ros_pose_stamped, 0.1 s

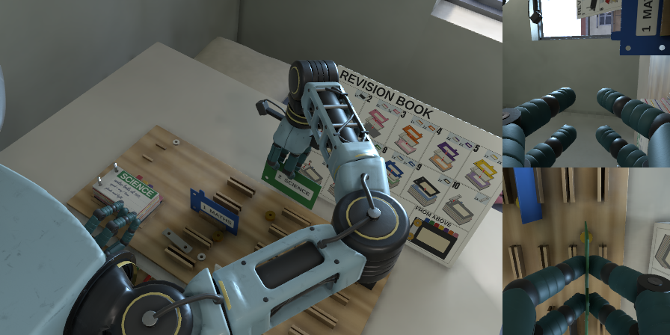R 527 -210 183, -7 4 -100, 99 -9 -7, 0, tips 19 -5 130, 19 6 131, -19 6 131, -19 -6 130. L 306 24 108, 95 -21 23, 23 0 -97, 16, tips 18 16 131, 19 -16 131, -19 -16 131, -19 16 131. Base. Camera -67 -373 897, 60 24 -77, 47 -88 9
right_pose: {position: {x: 0.5275, y: -0.2097, z: 0.1827}, orientation: {x: -0.740, y: -0.672, z: 0.013, w: 0.036}}
right_gripper: {position: 0.0000}
right_thumb: {thumb_x: 0.0185, thumb_y: -0.0050, thumb_z: 0.1303}
right_index: {index_x: 0.0186, index_y: 0.0064, index_z: 0.1305}
right_middle: {middle_x: -0.0186, middle_y: 0.0058, middle_z: 0.1310}
right_ring: {ring_x: -0.0186, ring_y: -0.0056, ring_z: 0.1305}
left_pose: {position: {x: 0.3056, y: 0.0236, z: 0.1081}, orientation: {x: -0.378, y: 0.494, z: -0.598, w: 0.506}}
left_gripper: {position: 0.0164}
left_thumb: {thumb_x: 0.0184, thumb_y: 0.0161, thumb_z: 0.1307}
left_index: {index_x: 0.0186, index_y: -0.0165, index_z: 0.1307}
left_middle: {middle_x: -0.0186, middle_y: -0.0162, middle_z: 0.1310}
left_ring: {ring_x: -0.0186, ring_y: 0.0164, ring_z: 0.1307}
base: {forward: 0.0000, left: 0.0000, turn_left: 0.000}

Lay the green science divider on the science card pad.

right_pose: {position: {x: 0.4963, y: -0.1561, z: 0.1953}, orientation: {x: -0.741, y: -0.661, z: 0.043, w: 0.113}}
right_thumb: {thumb_x: 0.0185, thumb_y: 0.0183, thumb_z: 0.1155}
right_index: {index_x: 0.0186, index_y: -0.0249, index_z: 0.1073}
right_middle: {middle_x: -0.0186, middle_y: -0.0287, middle_z: 0.1056}
right_ring: {ring_x: -0.0186, ring_y: 0.0278, ring_z: 0.1060}
left_pose: {position: {x: 0.2996, y: 0.0316, z: 0.1174}, orientation: {x: -0.296, y: 0.467, z: -0.642, w: 0.532}}
left_gripper: {position: 0.0167}
left_thumb: {thumb_x: 0.0183, thumb_y: 0.0164, thumb_z: 0.1304}
left_index: {index_x: 0.0186, index_y: -0.0164, index_z: 0.1307}
left_middle: {middle_x: -0.0186, middle_y: -0.0167, middle_z: 0.1308}
left_ring: {ring_x: -0.0186, ring_y: 0.0161, ring_z: 0.1306}
base: {forward: -0.0001, left: 0.0000, turn_left: 0.000}
